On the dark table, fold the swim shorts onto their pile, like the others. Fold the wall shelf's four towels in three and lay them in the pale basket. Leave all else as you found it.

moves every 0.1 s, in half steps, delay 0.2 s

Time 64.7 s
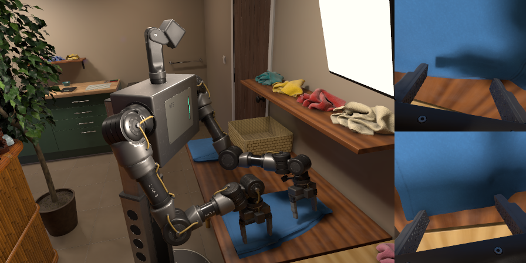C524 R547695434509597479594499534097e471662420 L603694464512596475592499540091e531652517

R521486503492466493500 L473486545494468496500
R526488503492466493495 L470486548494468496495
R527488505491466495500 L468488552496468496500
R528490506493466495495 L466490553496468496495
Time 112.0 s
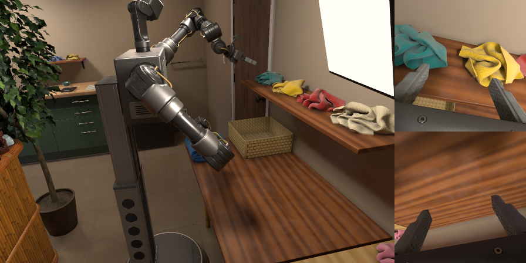C524 R529662539559580497498505600088e513619466 L575558617587547515517500402088e500498658

R611406516462430459500e564418466
R608396516454426456500e563406464
R605386513446424453500e564390462
R597382507438424451500e556378461
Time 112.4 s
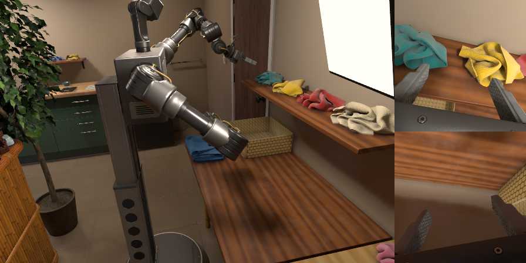C524 R551645543576563513459533585088e525605461 L575559617587547515517500402088e500498658

R589378499430424450500e550370457 Le496494497
R579378488421428450500e539364456
R571378476415434451500e527364455
R561384465414440453500e511364454
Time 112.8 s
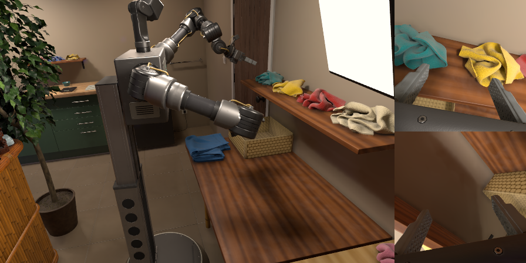C524 R570621544583546531446578532088e537582454 L575558617587547515517500402088e499498658

R555388453412446457500e502366454
R548394438410454458500
R538398428412460463500
R533398419414468467500
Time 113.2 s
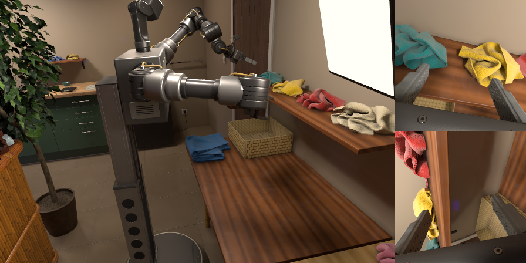C524 R582598536582541540475589461088e540554445 L575558617587547515517500402088e499497658

R526404413419474471500
R519410412424480477500
R513416413430486481500e463418471
R509424420441490485500
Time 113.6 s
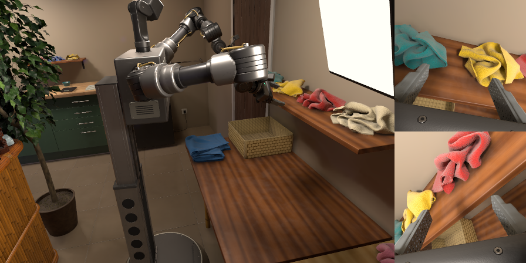C524 R588578520583544534506553415088e535530436 L575558617587547515517500402088e499497658

R504434427450494489500
R500446437458496492500
R497456450466498495500
R498470465478500495500
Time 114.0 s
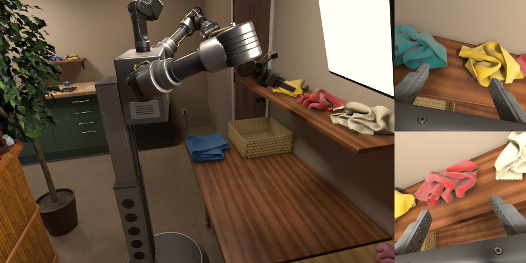C524 R589564504586546522517515403088e528516430 L575558617587547515517500402088e499497658

R498482479487500497500
R500494491
R501498497498500501500
hold
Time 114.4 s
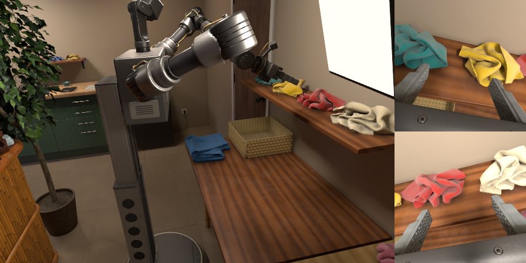C524 R588558497587547516518500402088e524510428 L575558617587547515517500402088e499497658

hold
hold
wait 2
R499500503
hold
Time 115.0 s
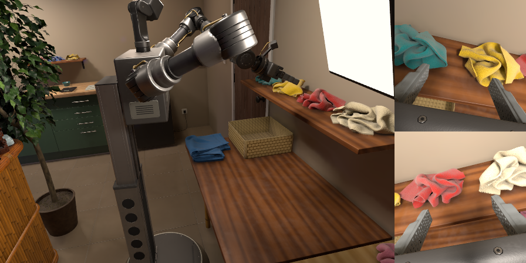C524 R589558497587547516518500402088e524510428 L575558617587547515517500402088e499497658

R499500503
hold
hold
hold
